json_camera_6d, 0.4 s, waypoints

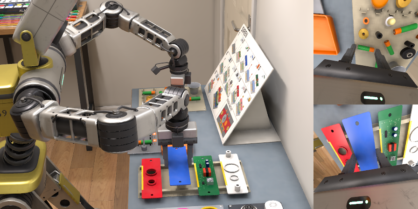R 62 167 1499, 5 88 47, 100 -5 0, 57. L 84 -13 1907, 4 88 47, 15 -47 87, 57. Base. Camera 912, -5 -88 -47
{"right": {"position": [0.062, 0.167, 1.499], "rotation": [-0.028, -0.469, 0.883, 0.999, -0.054, 0.003], "gripper": 0.057}, "left": {"position": [0.084, -0.013, 1.907], "rotation": [-0.988, -0.031, 0.149, 0.145, -0.470, 0.871], "gripper": 0.057}, "base": [0.000, 0.000, 0.000]}

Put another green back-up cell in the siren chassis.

{"right": {"position": [0.062, 0.167, 1.499], "rotation": [-0.029, -0.472, 0.881, 0.999, -0.052, 0.004], "gripper": 0.051}, "left": {"position": [0.084, -0.010, 1.908], "rotation": [-0.989, -0.026, 0.143, 0.138, -0.473, 0.870], "gripper": 0.042}, "base": [0.000, 0.000, 0.000]}
